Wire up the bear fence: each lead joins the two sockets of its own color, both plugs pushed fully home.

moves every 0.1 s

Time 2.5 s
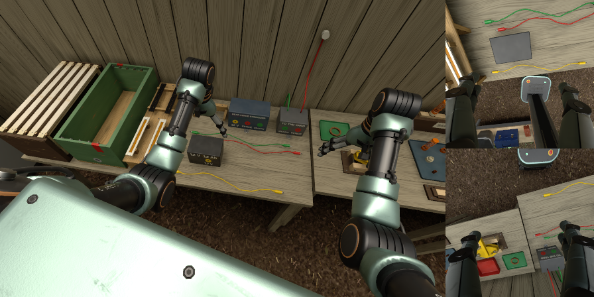C557 R598648335500600500407500537126t500425646i512574647m488574647e571611263 L484651368500600500593500463126t500575645i512426647m488426647e457618297

R500499499 L500499499
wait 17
R499499498500501500500t500501500i500499500m500499500 L499499498500501500500t500499500i500501500m500501500
R497502499500506500500t500504501i500497501m500497501 L498502499500506500500t500496501i500503501m500503501
R495505499500511500500t500516505i500488504m500488504 L496504499500511500500t500484505i500512504m500512504
R493508500500516500500t500504500i500496500m500496500 L495506499500516500500t500495500i500505500m500505500
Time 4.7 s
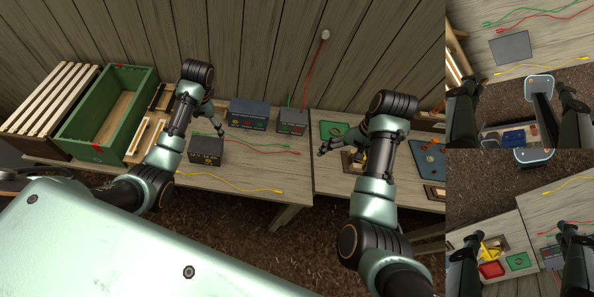C557 R597650335500600500412500547117t500434648i512568649m488568649e570612263 L483652368500600500589500454118t500567648i512432649m488432649e456619297

R492509500500519500500t500505499i500494499m500494499 L494507499500519500500t500495499i500507499m500507499
R492509500500520500500t500503497i500494498m500494498 L494509500500520500500t500497497i500506498m500506498
R493509500501520500500t500505501i500497501m500497501 L494508500501520500500t500493501i500504501m500504501
R493509500500519500500t500498499i500500499m500500499 L494508500501519500500t500502499i500500499m500500499
R492510499500520500500t500505499i500494499m500494499 L494508499500520500500t500496499i500507499m500507499
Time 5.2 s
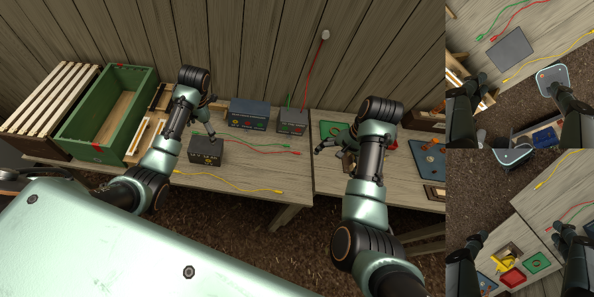C557 R593655336500600500434500575109t500436647i512562648m488562648e567613262 L480657368500600500566500425108t500563647i512438648m488438648e454620296

R492509500500520500500t500508499i500492499m500492499 L494508499500520500500t500492499i500508499m500508499
R492510500500520500500t500510499i500490499m500490499 L494508500500520500500t500490499i500510499m500510499
R492509500500520500500t500508500i500489500m500489500 L494508500500520500500t500491500i500511500m500511500
R492509500500520500500t500506499i500489499m500489499 L494508500500520500500t500494500i500512498m500512498
R492509500501519500500t500505500i500488495m500488495 L494508499500519500500t500495500i500511495m500511495
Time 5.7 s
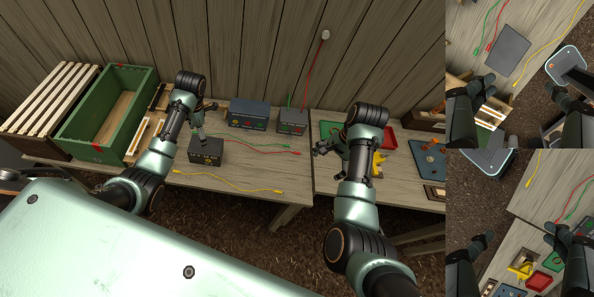C557 R589661337500600500466500594081t500449646i512546646m488546646e564614262 L477662368500600500535500406079t500551646i512455646m488455646e451620295

R492509499501519500500t500506500i500488490m500488490 L494508499500519500500t500494500i500507495m500507495
R493509499500520500500t500507498i500494494m500494494 L494507499500520500500t500493497i500505493m500505493
R493509500500520500500t500508495i500493490m500493490 L494507499500520500500t500492494i500508489m500508489
R492510500500520500500t500509491i500496493m500496493 L494508500500520500500t500491490i500504493m500504493
R492510500500519500500t500510488i500493493m500493493 L494508500500519500500t500489487i500507493m500507493
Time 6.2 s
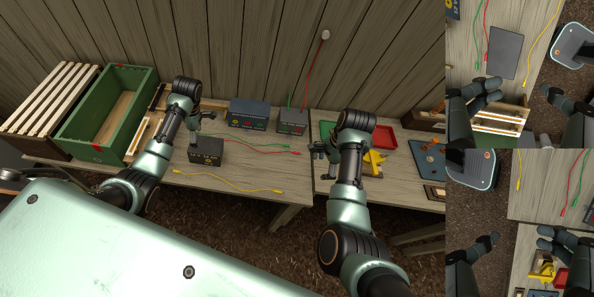C557 R585667337500600500501500600055t500461639i512533633m488533633e561614261 L474667369500600500499500400056t500539638i512466634m488466634e448621295

R493509500500520500500t500511488 L494508500500520499500t500489489
R493508500500519500500t500509492i500493498m500493498 L495508499500519499500i500508497m500508497
R494507499500515500500t500506496i500496499m500496499 L496506499501515500500t500495498i500503499m500503499
R496504499500510500500t500505500i500495500m500495500 L497503499501510500500t500496500i500505500m500505500
R498502499500505500500t500504500i500496500m500496500 L499500499500505500500t500495500i500505500m500505500
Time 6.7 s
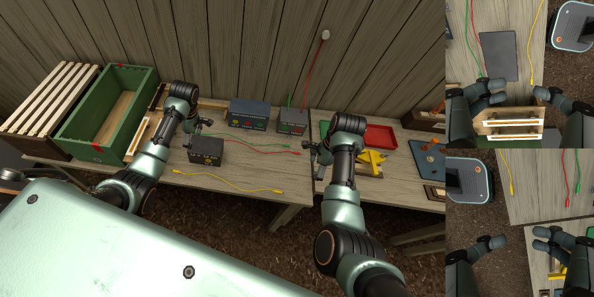C557 R582670337500600499528501596036t500473629i512526631m488526631e560615261 L472670369501600500472500404037t500528629i512474631m488474631e446621294

Rt500500501i500493499m500493499 Lt500504502i500503499m500503499
R500499499t500507497i500490497m500490497 Lt500493497i500510497m500510497
Rt500501499i500499499m500499499 L500499499t500498499i500502499m500502499
Rt500507498i500497499m500497499 Lt500491496i500505498m500505498
Rt500499502i500505502m500505502 Lt500500501i500497502m500497502
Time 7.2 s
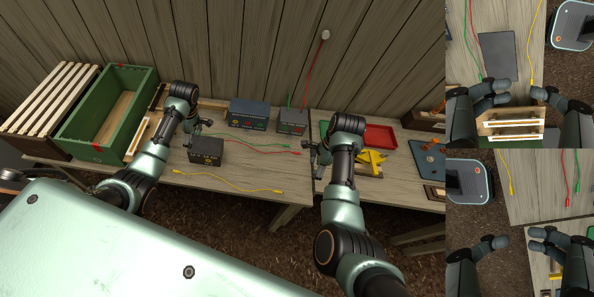C557 R582670337500600499528501596024t500478628i512519629m488519629e559614261 L472671369500600500472500404024t500522627i512480629m488480629e446621294

R500498498 L500498498
R500498497
L500498498
Li500499500m500499500
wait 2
B503501501
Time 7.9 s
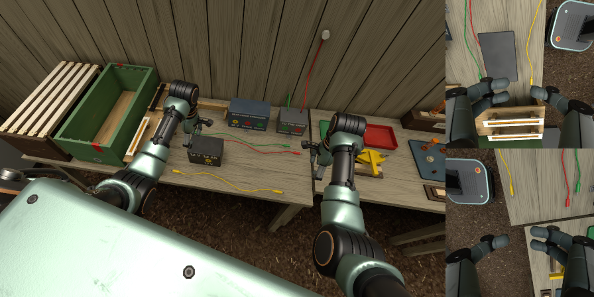C557 R582670337500600499528501596030t500476630i512523631m488523631e559615261 L472670369500600500472500404030t500524629i512477631m488477631e446621294

B511503502
B522506504
B533509506
R501501504500500500500 B543512508
B550514509
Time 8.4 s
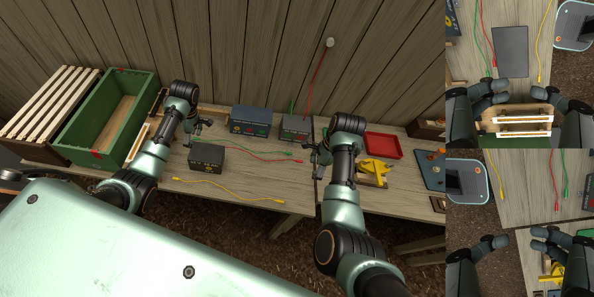C557 R582670338500600500528500596030t500476630i512523631m488523631e560615263 L472670370500600500472500404030t500524629i512477631m488477631e446621296

B555515511
B555515511
B554515510
B551514509
B543512509
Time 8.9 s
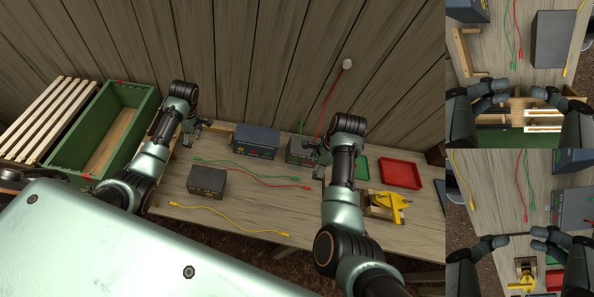C557 R582670337500600500528500596030t500476630i512523631m488523631e559615260 L472670369500600500472500404030t500524629i512477631m488477631e446621293

B533509507
B524507505
B513504502
hold
hold
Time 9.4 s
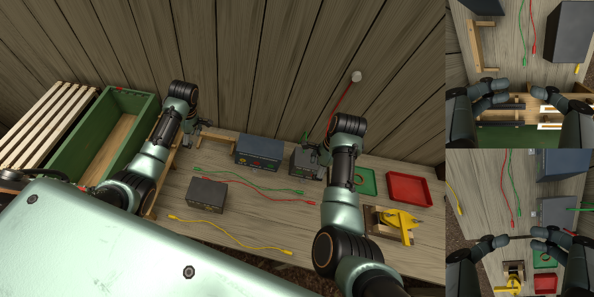C558 R582670336500600500528500596030t500476630i512523631m488523631e559615258 L472670368500600499472499404030t500524629i512477631m488477631e446621292

hold
hold
R501501502
hold
hold
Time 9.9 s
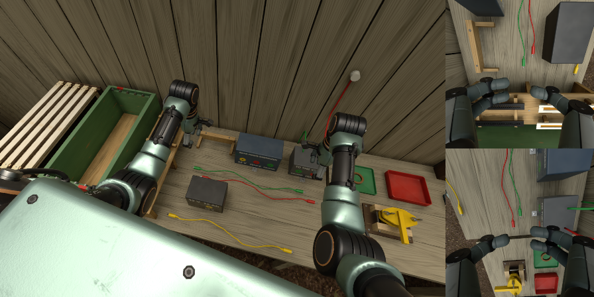C557 R582670337500600500528500596030t500476630i512523631m488523631e559615260 L472670369500600499472500404030t500524629i512477631m488477631e446621294

hold
hold
hold
hold
R500503500e502502502 L500503500e502502502
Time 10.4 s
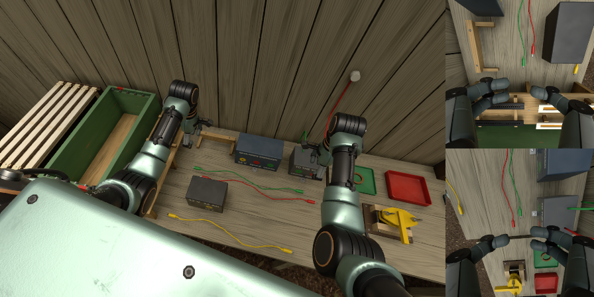C557 R582670337500600500528500596030t500476630i512523631m488523631e559615261 L472670369500600500472500404030t500524629i512477631m488477631e446621294

R501508500e502507502 L501508500e501508502
R500514499e501514501 L500514499e501515501
R500519498e501519501 L500518498e501519501
R500523498e501520501 L500523498e501521501
R500524499e502520501 L500524499e502521501
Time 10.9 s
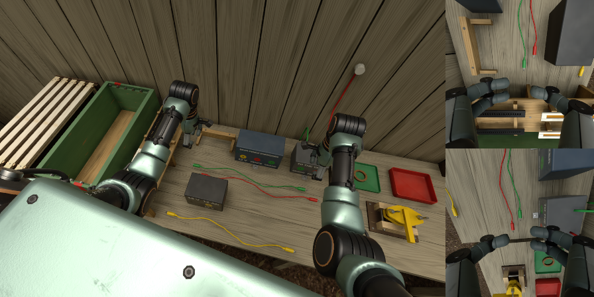C557 R582671337500600500528500596030t500476630i512523631m488523631e559615260 L472671369500600500472500404030t500524629i512477631m488477631e446621294

R500524499e502520502 L500524499e501521501
R500522499e501520501 L500521499e501521501
R500520498e501520501 L500520499e501521501
R500520498e501520501 L500520499e501520501
R500519498e501520502 L500519498e501520501
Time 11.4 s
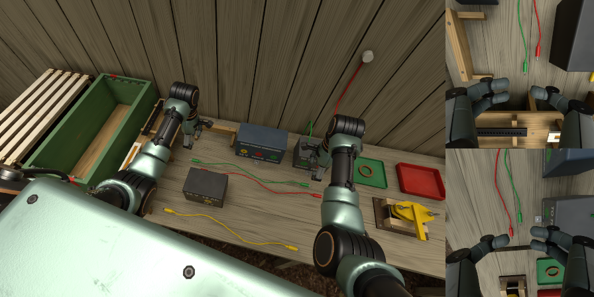C557 R582672337500600500528500596030t500476630i512523631m488523631e559615260 L472672369500600500472500404030t500524629i512477631m488477631e446621294

R500519499e501519502 L500519498e501520501
R500518499e501519502 L500518499e501520502
R500519499e501520502 L500519499e501520502
R500520499e501520502 L500519499e501521502
R500521499e501521502 L500521499e501521501
